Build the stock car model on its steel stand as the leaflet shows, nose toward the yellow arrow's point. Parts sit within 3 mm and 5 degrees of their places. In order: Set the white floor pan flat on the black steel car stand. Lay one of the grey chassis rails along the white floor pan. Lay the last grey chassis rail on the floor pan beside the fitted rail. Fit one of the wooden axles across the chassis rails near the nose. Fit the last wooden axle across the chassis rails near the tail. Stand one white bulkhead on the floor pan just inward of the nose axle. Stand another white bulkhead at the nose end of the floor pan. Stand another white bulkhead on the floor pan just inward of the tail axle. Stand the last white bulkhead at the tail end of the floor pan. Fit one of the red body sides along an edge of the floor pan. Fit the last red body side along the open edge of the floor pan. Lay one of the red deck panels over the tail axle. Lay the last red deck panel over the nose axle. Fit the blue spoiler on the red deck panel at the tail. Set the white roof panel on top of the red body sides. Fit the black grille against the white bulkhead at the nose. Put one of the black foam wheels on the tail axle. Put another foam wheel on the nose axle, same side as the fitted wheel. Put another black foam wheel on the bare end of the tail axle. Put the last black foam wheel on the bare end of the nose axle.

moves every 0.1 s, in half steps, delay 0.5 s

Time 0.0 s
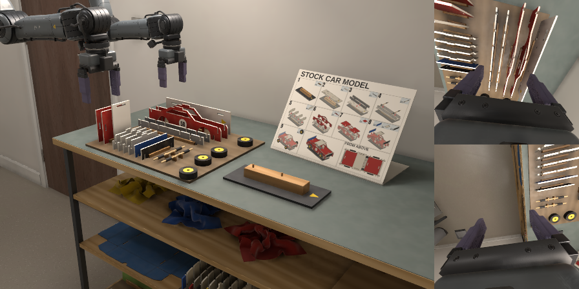C522 R417588564500600500561500579094e340544611 L458602662500600500561500579094e388559718

hold
R503498500
R510490499496496498500
R524476500488492495500
R539462503479488491500
R553448509472482490500
R565436520468476488500
R577428537464470483500
R583422555463466479500
R581422578463460479500
R576428603463454479500e510484484
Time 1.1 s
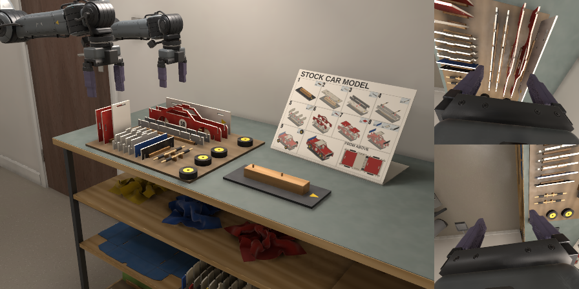C522 R424582565505599488555507583094e341542609 L458602662500600500561500579094e388559718

R565442627466450479500e510482481
R549456651467444481500e507482481
R524482659474444485500e504484483
R500506656479444491500e504486483
R475526649480446499500e503488485
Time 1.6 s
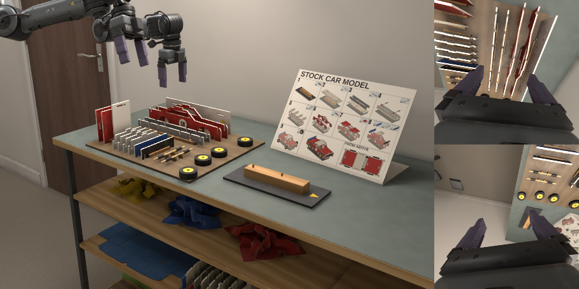C522 R445561580529587460530531590094e343539606 L458602662500600500561500579094e388559718

R456542636484448503500e499490487
R443554618488452508500e499490487
R435560593489458512500e501492489
R433556572491466514500e501492492
R437552552492472512500e498494494
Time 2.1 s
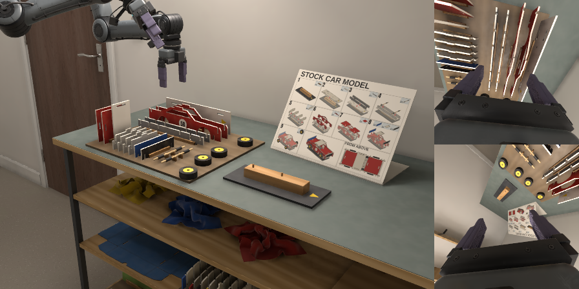C522 R453555621561570463489554583094e344534600 L458602662500600500561500579094e388559718

R448542535494480511500e499496493
R462530520497486508500e499498498
R479516513500492506500
R493506504
hold
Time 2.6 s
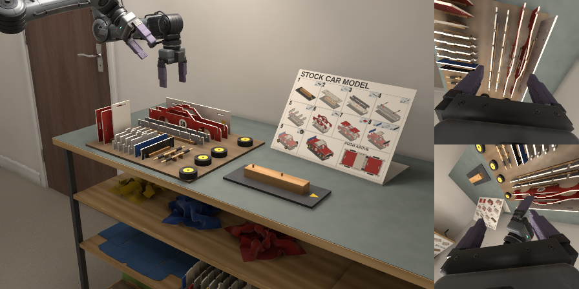C522 R437570649566572480454561565094e344531597 L458602662500600500561500579094e388559718

hold
hold
hold
B503497502
B508492506
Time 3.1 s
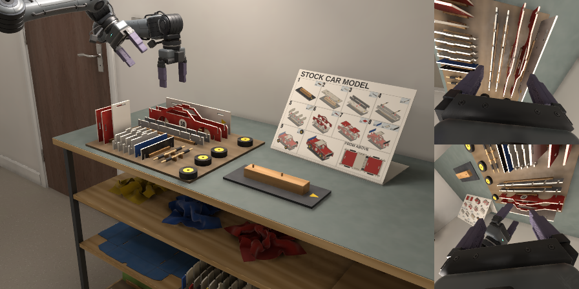C522 R430575653564575485445559558094e344531596 L458602662500600500561500579094e388559718

B513486511
B518481515
B523476519
B527471523
B531467526
B535463529
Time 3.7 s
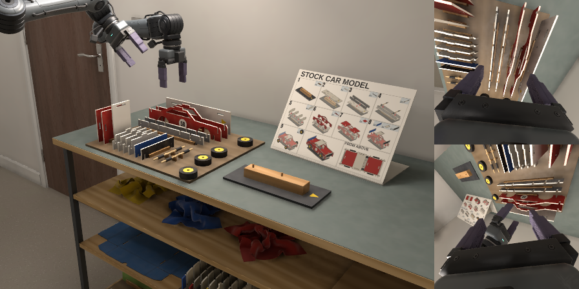C522 R431576651564575485444559558094e346531592 L459602661500600500560500580094e388559714

B539460531
B542457534
B545455536
B546453538
B547451539
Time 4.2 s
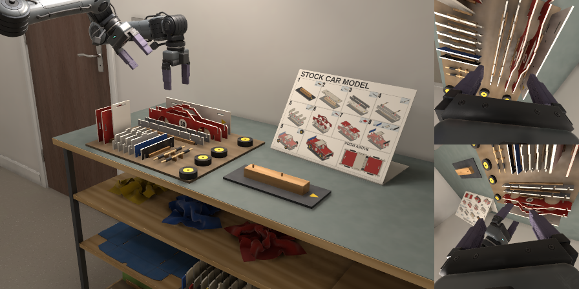C522 R436576639565575491439559553094e358531572 L464602651500600500553500585094e389559697

B549450539
B549450539
B549451539
B548452539
B546453538
